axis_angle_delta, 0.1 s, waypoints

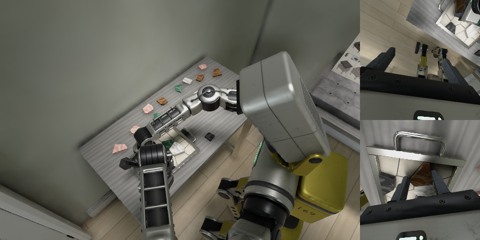R 495 71 834, 0 0 -100, 100 2 0, 51. L 339 218 1081, 0 0 -100, 0 -100 0, 110. Base. Camera 179 394 1766, 26 -51 -82, -89 -46 0

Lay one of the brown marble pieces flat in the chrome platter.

right rotation: 0.10 -0.31 -0.95 0.6; gripper: 6.1
left position: 0.0 0.0 0.0; rotation: 0.33 -0.94 0.03 0.1
base: 0.0 0.0 0.0
